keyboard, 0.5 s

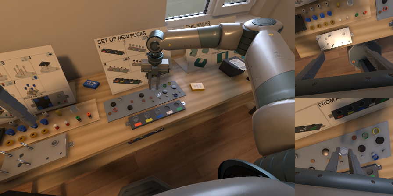R 36 499 509, 0 100 0, 100 0 -5, 27. L -380 297 154, 0 100 0, 96 0 30, 128. Camera 1312, 0 76 65, 100 0 0

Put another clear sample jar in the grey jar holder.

R> d52 f5 s90 x10
